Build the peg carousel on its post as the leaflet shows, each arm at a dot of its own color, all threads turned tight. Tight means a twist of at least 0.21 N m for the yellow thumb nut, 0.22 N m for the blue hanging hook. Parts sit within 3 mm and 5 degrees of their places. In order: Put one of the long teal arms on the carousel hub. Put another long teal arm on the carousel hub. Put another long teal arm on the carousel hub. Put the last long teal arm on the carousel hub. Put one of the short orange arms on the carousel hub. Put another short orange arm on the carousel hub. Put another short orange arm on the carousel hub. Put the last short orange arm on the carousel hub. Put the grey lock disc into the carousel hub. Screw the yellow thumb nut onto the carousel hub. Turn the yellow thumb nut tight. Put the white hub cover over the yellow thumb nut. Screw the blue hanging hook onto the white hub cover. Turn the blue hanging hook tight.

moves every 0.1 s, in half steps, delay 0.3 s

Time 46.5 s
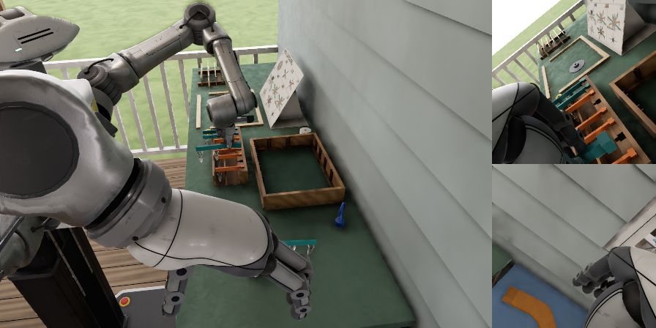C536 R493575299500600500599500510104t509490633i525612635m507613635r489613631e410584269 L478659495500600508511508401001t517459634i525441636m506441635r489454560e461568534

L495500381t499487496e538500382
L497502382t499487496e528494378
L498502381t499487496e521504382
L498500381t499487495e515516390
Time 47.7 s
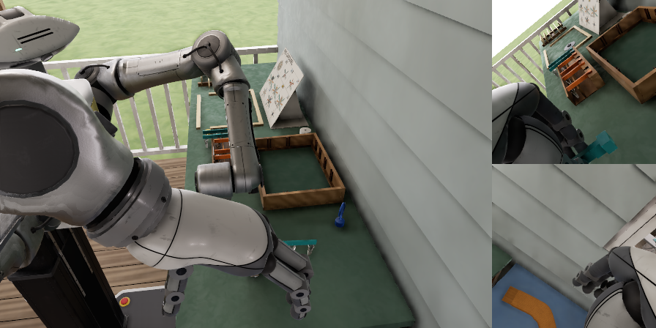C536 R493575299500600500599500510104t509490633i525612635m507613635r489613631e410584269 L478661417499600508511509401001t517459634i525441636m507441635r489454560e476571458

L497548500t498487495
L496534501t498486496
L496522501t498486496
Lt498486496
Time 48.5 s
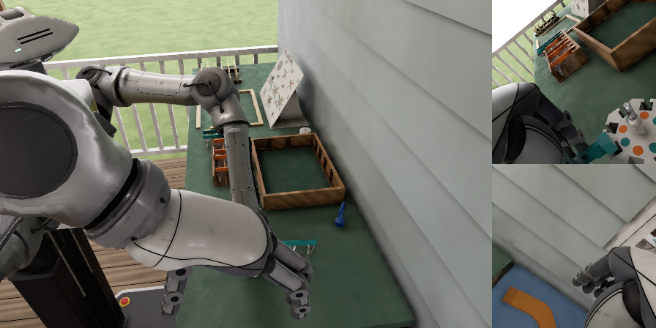C536 R493575299500600500599500510104t509490633i525612635m507613635r489613631e410584269 L478682408499600508511508401001t517459634i526442636m507441635r489454560e476587447

L501500501500498511500t498487495
L503502503500498511500t497487495
L501502504t497487495
L497504503t497486495e503524503
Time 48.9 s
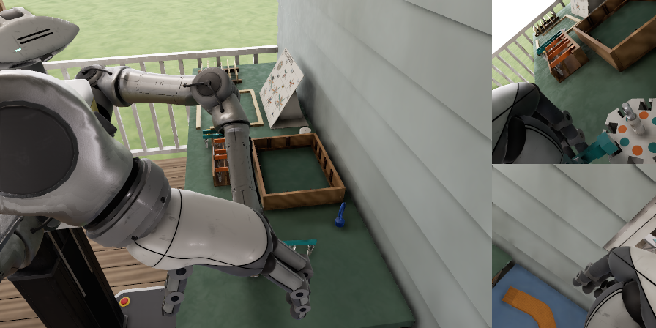C536 R493575299500600500599500510104t509490633i525612635m507613635r489613631e410584269 L478682408497600507511508401001t517459634i526442636m507441635r489454560e476587447

L496506501t497486495e503528503
L499506501500500500500t497487495e501520501
L499506501t497487495
L496508501t497487495
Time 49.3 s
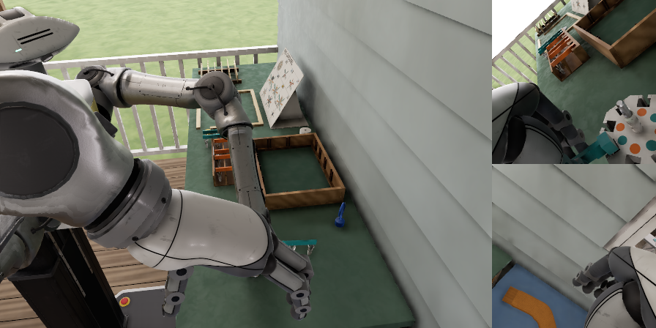C536 R493575299500600500599500510104t509490633i525612635m507613635r489613631e410584269 L479683408493599507511508401001t517459634i526442636m507441635r489454560e477591449

L497510503t497487495e500522500
L499510501t497487495e501528501
L499510501t497487495e500522500
L497508503t497487496e500522497
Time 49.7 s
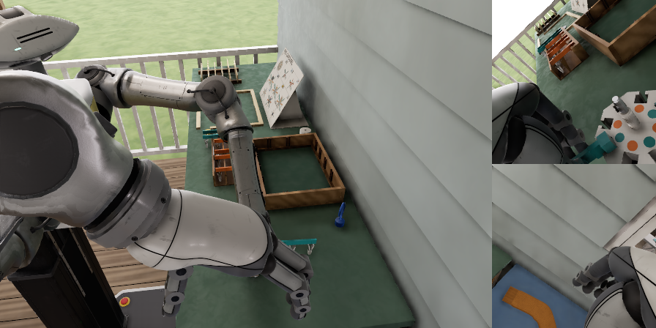C536 R493575299500600500599500510104t509490633i525612635m507613635r489613631e410584269 L479685408493599508511508401001t517459634i526442636m507441635r489454560e477594449

L496508501t497487496e500524503
L496506501t497486496e500522500
Lt497486495
Lt497487495
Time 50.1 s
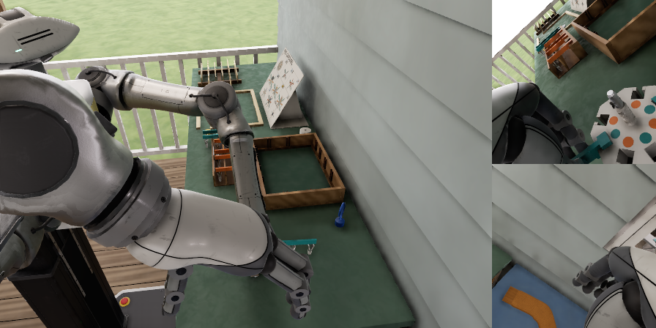C536 R493575299500600500599500510104t509490633i525612635m507613635r489613631e410584269 L479688408493599508511508401002t517459634i526442636m507441635r489454560e478598450

Lt497487495
Lt497487495
Lt497487495
Lt497487495
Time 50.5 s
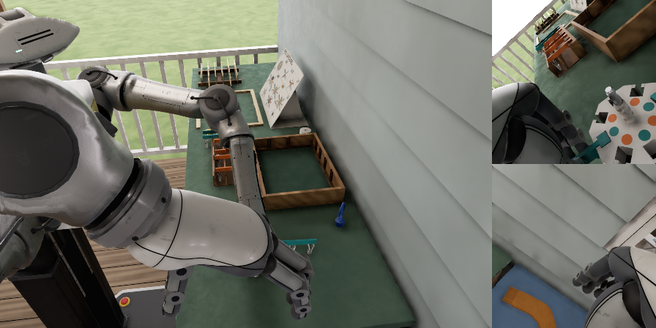C536 R493575299500600500599500510104t509490633i525612635m507613635r489613631e410584269 L479688408493599508511508401001t517459634i526442636m507441635r489454560e478601451

Lt496487495
L497498503t496487495
Lt496487495
Lt496487495
Lt496487495
Lt497490497i498505498m500504498
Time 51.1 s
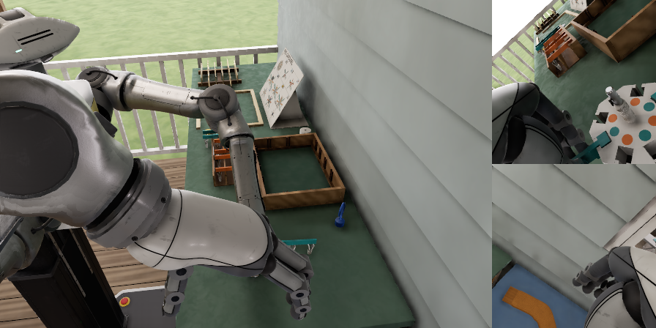C536 R493575299500600500599500510104t509490633i525612635m507613635r489613631e410584269 L478688408493599508511508401002t517459634i526442636m507441635r489454560e478601451

Lt499497499i499502499m500501499
Lt500501500i500499500m500499500
hold
Li500499500m500499500
Lt500501500i500499500m500499500
Lt500503500i500497500m500497500
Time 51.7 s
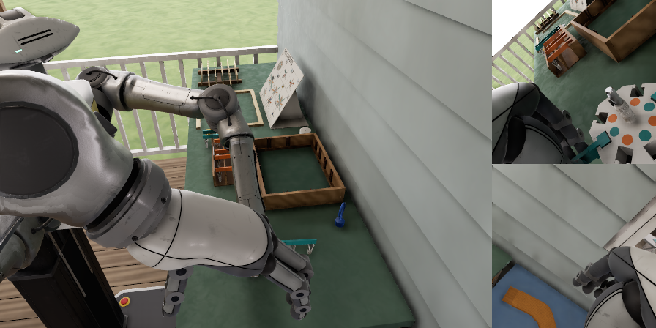C536 R493575299500600500599500510104t509490633i525612635m507613635r489613631e410584269 L478688408493599508511508401004t517461634i526441636m507441635r489454560e478601451

Lt499506500i500493500m500493500r500501503
Lr500502506
Lt500502500r500503507
L497496503r500501506
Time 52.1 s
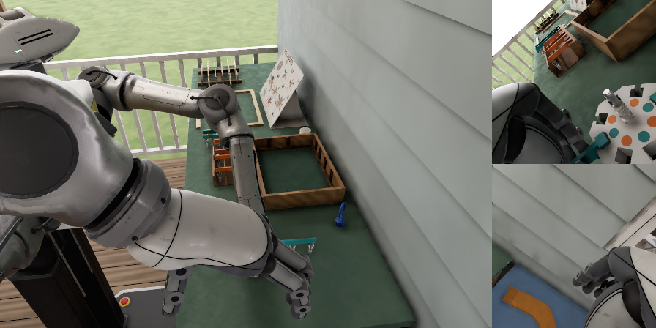C536 R493575299500600500599500510104t509490633i525612635m507613635r489613631e410584269 L478688408493599508511508401007t516462634i526439636m507439635r489454560e478601451

L497482503r500500504
L497462503r500500503e500462494
L498438507e499438496
L498424518e502436514
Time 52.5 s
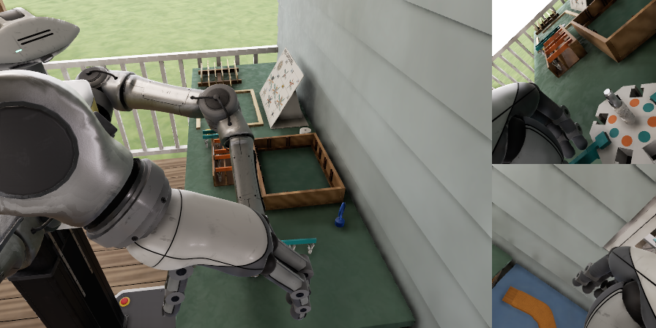C536 R493575299500600500599500510104t509490633i525612635m507613635r489613631e410584269 L478688408493599508511508401018t516467634i526433636m507433635r489457568e478600451

L496424551
L496436589500500500500
L495460614e508446588
L495484623501500499500e500440585
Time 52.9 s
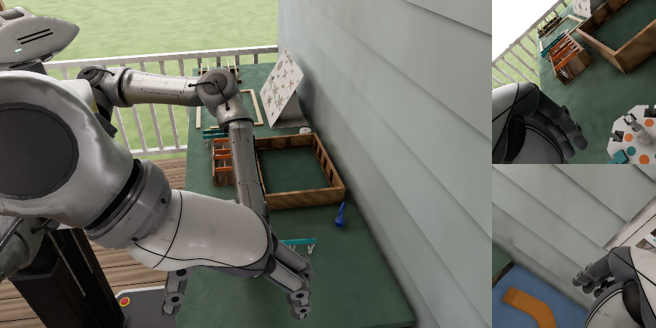C536 R493575299500600500599500510104t509490633i525612635m507613635r489613631e410584269 L478676410493600507511508401017t516466634i526433636m507433635r489457571e478589453

L493494624e497456590
L493496624e495474600
L493500627e490480603
L494500629
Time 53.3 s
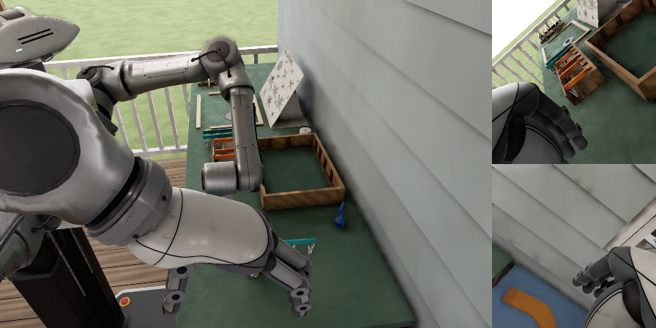C536 R493575300500600500599500510104t509490633i525612635m507613635r489613631e410584269 L478667432495600507511507401017t516466634i526433636m507433635r489457571e480575473

L493500627501500499500
L492500628
L492500628
L493500627
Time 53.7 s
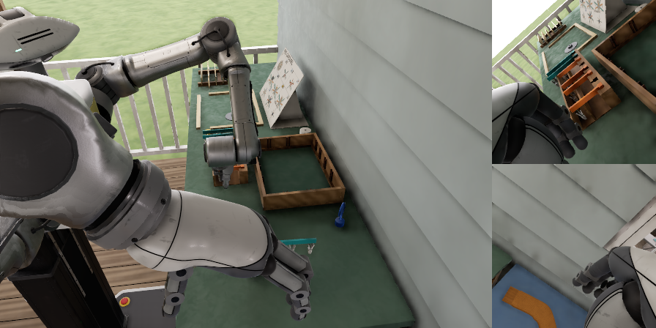C536 R493575299500600500599500510104t509490633i525612635m507613635r489613631e410585269 L476667459495600507511507401017t516466634i526433636m507433635r489457571e477569496

L495500626501500499500
L493500627
L493500627
L493500627501500499500
